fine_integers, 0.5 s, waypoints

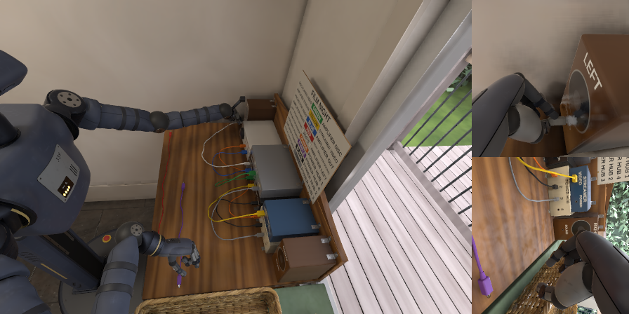R 452 -208 98, 31 -55 -78, 89 46 2, 16, tips 15 25 124, 15 69 125, 6 44 74, -10 40 66, -21 39 59. L 722 571 52, 62 5 -78, 20 -97 10, 0, tips -2 -40 121, 17 -50 125, 7 -44 66, -10 -42 59, -22 -40 53. Base. Camera 501 -439 870, 14 66 -74, 99 -12 9
45218,-20807,9785,13167,21423,-4362,1602,1526,2513,12401,1540,6864,12545,628,4366,7394,-968,4021,6590,-2095,3884,5935,72232,57077,5155,29228,3476,10261,0,-228,-4028,12131,1679,-5014,12525,676,-4411,6598,-999,-4218,5862,-2180,-4049,5304,0,0,0

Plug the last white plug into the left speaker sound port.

45589,-20740,9593,13165,21458,-4408,1660,1536,2466,12476,1533,6818,12538,619,4377,7416,-971,4025,6606,-2067,3886,5936,72135,57012,4950,29157,3310,10424,347,1283,-2832,12425,1517,-6689,12619,578,-4309,7336,-993,-4006,6505,-2185,-3995,5652,29,0,-21
